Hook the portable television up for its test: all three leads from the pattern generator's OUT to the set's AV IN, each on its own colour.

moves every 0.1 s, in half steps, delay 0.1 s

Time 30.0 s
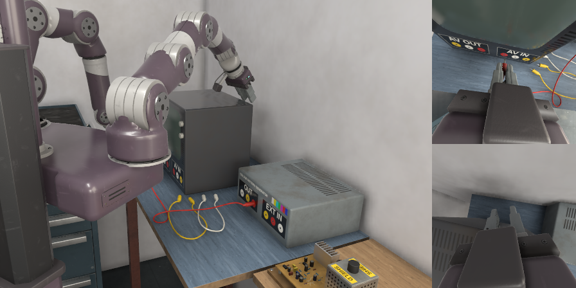C519 R533574594543579543571500429027e486509505 L452616559564570531544500410010e405509524

L499498498
hold
hold
hold
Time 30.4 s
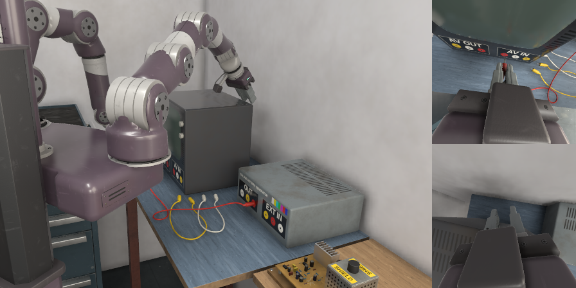C519 R533574594543579543571500429027e486509505 L452616560564570531543500410010e405509525

L501498497
R500498496 L503500496
hold
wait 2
L502518499500502500500
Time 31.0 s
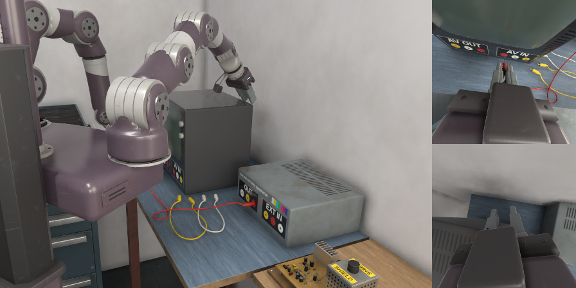C519 R534574593543579543571500429027e487508505 L452616560564570531543500410010e405509524

L507542501
L511554504501502497500
L511554504
L512546506
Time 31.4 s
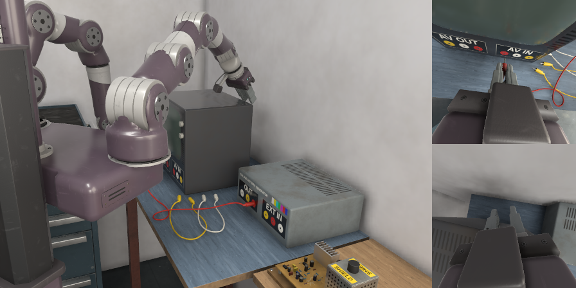C519 R533574593543579543571500429027e487508505 L454624560565570529541500409010e407517528

L513532505
L518516505
L519504507
L516500506
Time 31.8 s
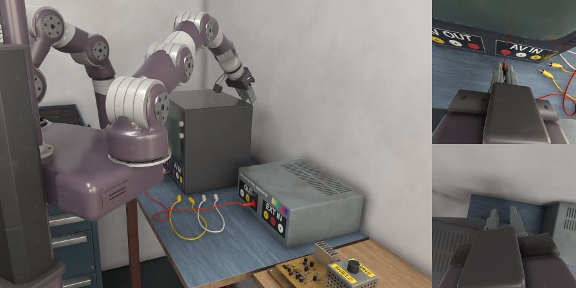C519 R533574593543579543571500429027e486508505 L457632562566569530541500409010e410525530

L513498505500502500500
L511498504
L511496504
hold
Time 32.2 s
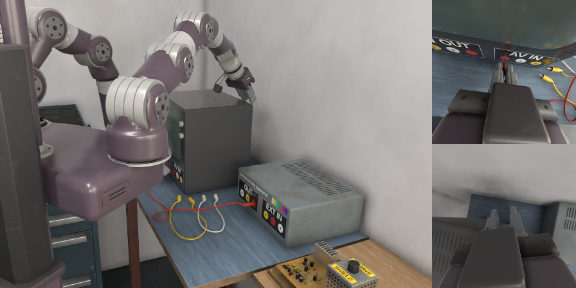C519 R534574593543579543571500429027e487508505 L461632564566570529541500409010e412526530

hold
hold
R497498495 L507496501
R495498494 L511496504501500497500
R493498495 L513496505
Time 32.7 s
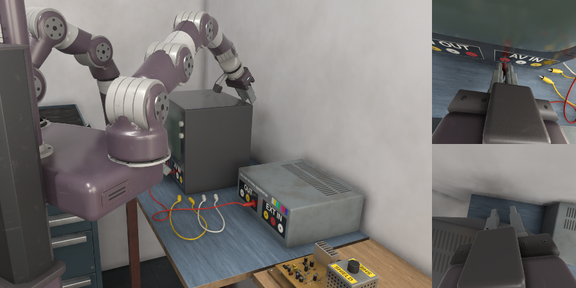C519 R533574593543579543571500429027e486508505 L461632564565570529541500409011e413526530

R493498495 L513496505
R493498495 L516496506503500496500
R493500495 L520496508
R496502495 L522496509
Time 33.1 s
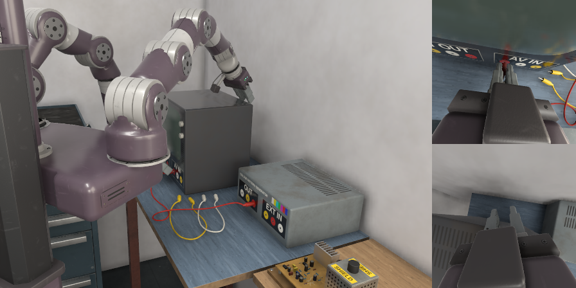C519 R531574592544579543571500429027e485507505 L462632564565570529541500409011e413526530

R496502495 L522494509
R495500494 L523494511
R492500493 L526494512504502494500
R488500493 L526494512
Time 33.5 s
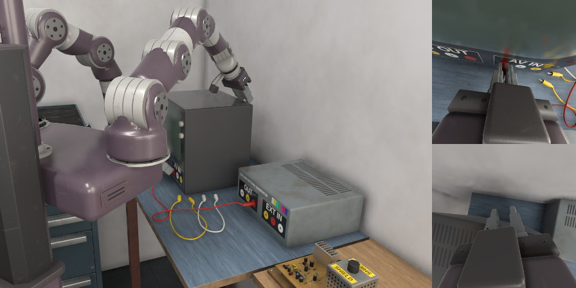C519 R530574592544579544570500429027e485506504 L463632565565571529542499409011e414526530

R485500492
hold
hold
hold
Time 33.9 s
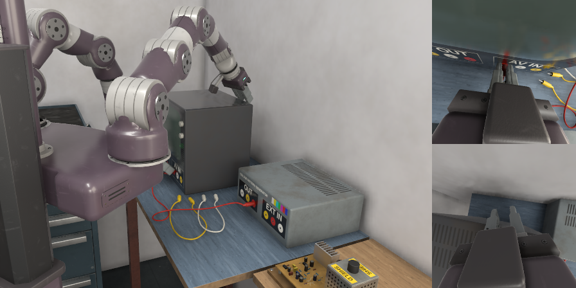C519 R530574592545578544570500428026e484505504 L464633565565571529541499409011e414526530

R489500492 L517494507505502496500
R492500493 L512494503503502496500
R496500495 L507496501502500499500
R498500496 L501498497
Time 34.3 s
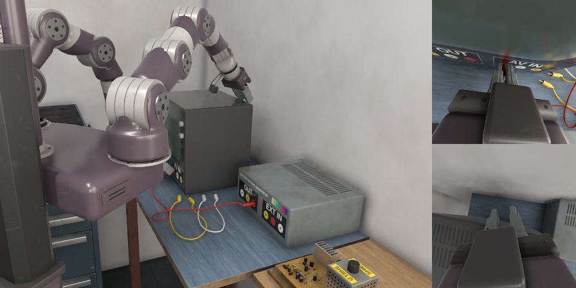C519 R530574592544579543570500428027e485505504 L464632565564571529542499409011e414526530

R501500497 L501498497500502500500
R504500498
R507498501
R507498501
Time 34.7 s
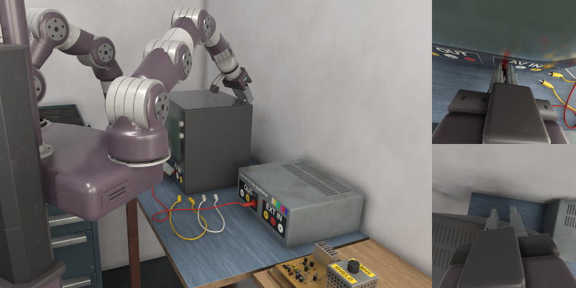C519 R531575592544579543571500429027e485506504 L464632565564571529541500409011e414526530

R506498499
R506498499
hold
hold
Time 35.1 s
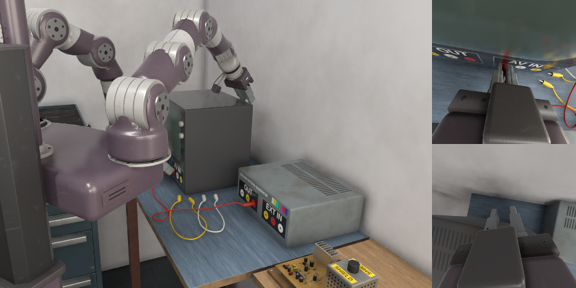C519 R532575593543579543571500429027e486507505 L464632565564571529541500409011e414526530

hold
L500498496500500500516
hold
L499498498
hold
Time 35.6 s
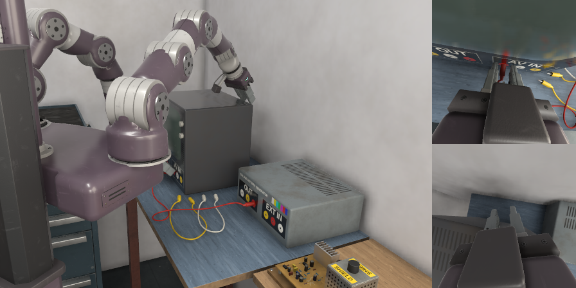C519 R532575593543579543571500429027e486507505 L464632565564571529541500409027e414526530

hold
hold
R501472497 L491478495
R504444498 L482454491
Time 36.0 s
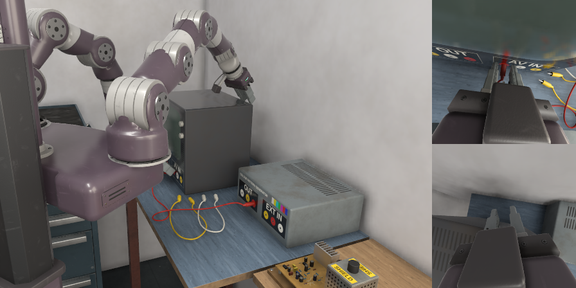C519 R532574593543579543571500429027e486507505 L464632565564571529541499409027e414526530

R501430497 L472440483500498500500
R498434492 L465438473500492500500
R484452468 L471458463502480499500
R470476441 L482484453502468499500
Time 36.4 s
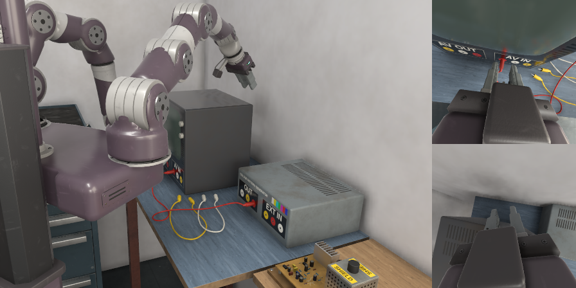C519 R532560591543579543571500429027e485499500 L457619559562570534548500413027e410512523

R466490439 L487498449500464500500
R473496449 L487502451500464500500
R484502472 L492502455500464500500
R494502492 L495504458503464501500
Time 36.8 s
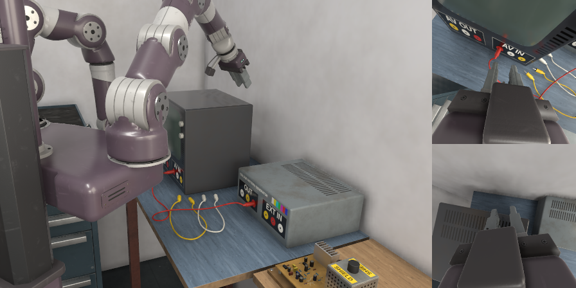C519 R527558580544579544571500429027e481489493 L455619550552570548568500427027e414511514

L504504463503464501500
L512504465500464500500
L523506469500464500500
L531506472502464499500
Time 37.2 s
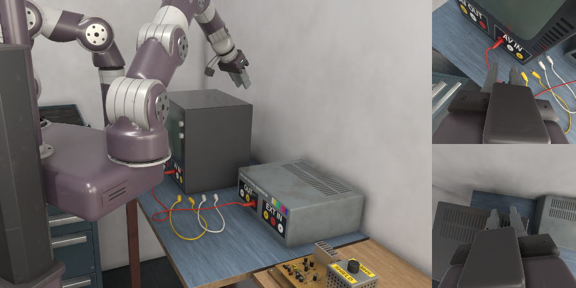C519 R526559580544579543571500429027e481489493 L457621542537570561585500448027e423512502

L534506473502464499500
L536506474502464499500
L535506472500464500500
L534506473500464500500
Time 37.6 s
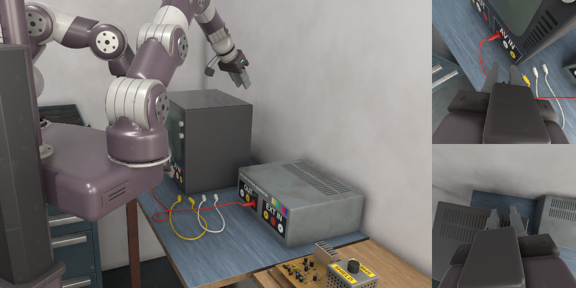C519 R526559580543579543571500429027e481489493 L466622536519569570596500473027e435516492

L534506473502464499500
L530506475502466499500
L523504478500474500500
L515502484500482500500
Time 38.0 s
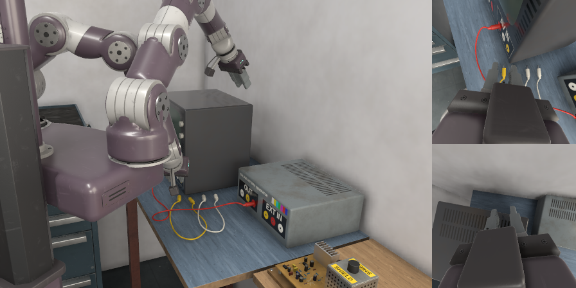C519 R527559580543579543571500429027e481488493 L473624530500568573600500499027e444521485

L505502493
L499500498
hold
hold
hold
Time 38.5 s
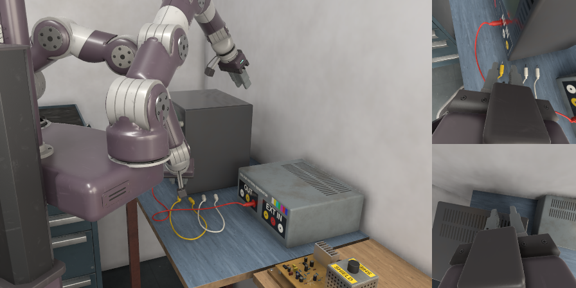C519 R526559580543579543571500429027e481488493 L475624529496568573600500505027e447523484

hold
hold
R496496500
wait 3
L497522508500498500500
